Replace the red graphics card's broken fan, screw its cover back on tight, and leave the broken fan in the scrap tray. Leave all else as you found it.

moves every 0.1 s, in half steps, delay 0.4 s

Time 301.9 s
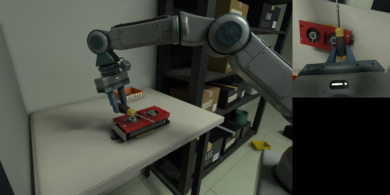C521 R480561372519598496436509424030e555501357

R498498529500558500500
R498500529500560500500
R498500529500560500500e508500519
R497498527500558500500e510500517
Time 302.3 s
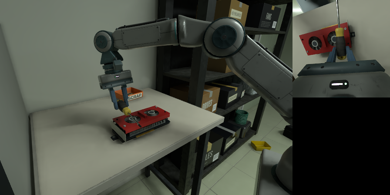C521 R480562378515598488410509457030e555503360

R498498529500558500500
R498498529500558498500
R498498529500558500500
R498500529500558500500
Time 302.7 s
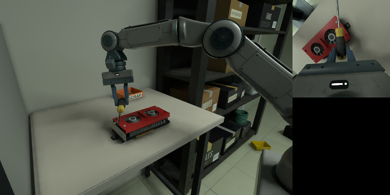C521 R479562384509598483400509499030e556503363

R500498528500554500500
R497498525500548500500
R497502523500542500500
R500516514500532500500
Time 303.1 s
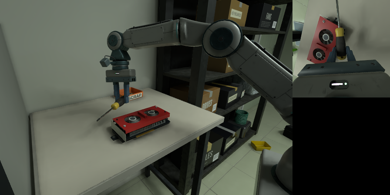C521 R479562390501598480409509540030e558503365

R502532512500522500500
R501542504
R500546502
R500546500
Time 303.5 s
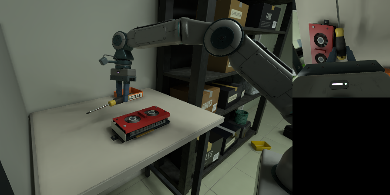C521 R478562395494598481427509568030e559502366

R500544500
R500544500
R500544500
R502540500
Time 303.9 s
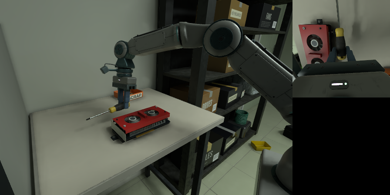C521 R478571396493598482432509573030e559502366

R502532500500502500516
R500516500
R500504500
R500500500
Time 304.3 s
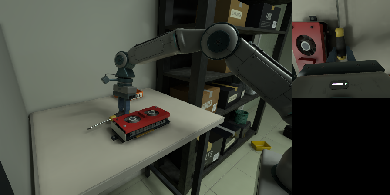C521 R478581396493598482432509573030e558504367

hold
hold
R502486502
R503468506500500500506
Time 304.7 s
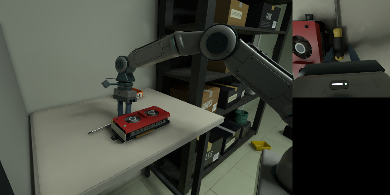C521 R478584396493598482433509573046e557505367

R504444512
R504432514500500500504
R506430513
R505438511
R503454508
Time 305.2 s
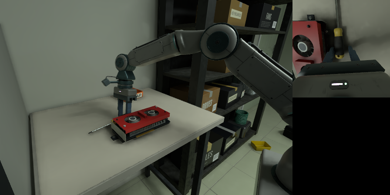C521 R478581397493598482433509573051e558504367

R501470506
R501486504
R500496502
hold
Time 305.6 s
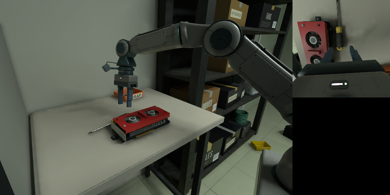C521 R479567399493598482433509573055e560502367

hold
hold
hold
hold
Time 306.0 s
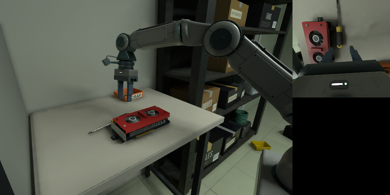C521 R480563400493598482433509573055e560503367

hold
hold
hold
hold
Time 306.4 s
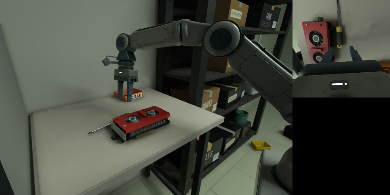C521 R480563400493598482433509573055e560503367

hold
hold
hold
hold
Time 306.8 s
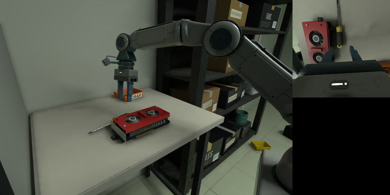C521 R480563400493598482433509573055e560503367

done
